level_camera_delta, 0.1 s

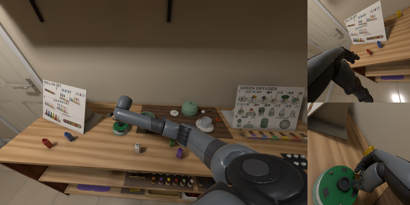R -224 545 512, 2 100 -1, -56 2 83, 19, tips 17 29 124, 25 65 125, 6 64 125, -13 40 66. L -548 320 72, -1 100 -1, 43 0 -90, 96, tips 17 13 122, 29 -106 123, 6 -107 125, -18 -107 121. Base. Head -25 38. Camera 611, 0 62 79, 100 0 0

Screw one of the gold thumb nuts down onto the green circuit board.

R500499502499448501501t500500500i500501500m500500500r500500500 L500500500500500500500 B500500500 E501500
